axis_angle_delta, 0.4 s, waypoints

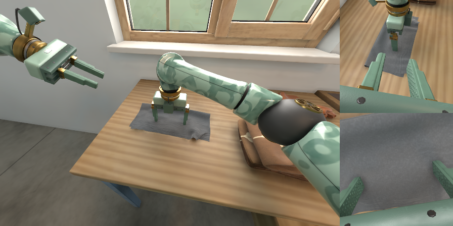R 584 79 794, 0 0 -100, 4 -100 0, 107. L 532 292 978, 22 -81 -54, -97 -12 -21, 35. Base. Head 12 43. Camera 269 17 1133, 72 15 -68, 20 -98 0

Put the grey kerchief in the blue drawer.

right position: 0.0 0.0 -0.4; gripper: 10.4
left position: 0.0 0.0 0.0
base: 0.0 0.0 0.0
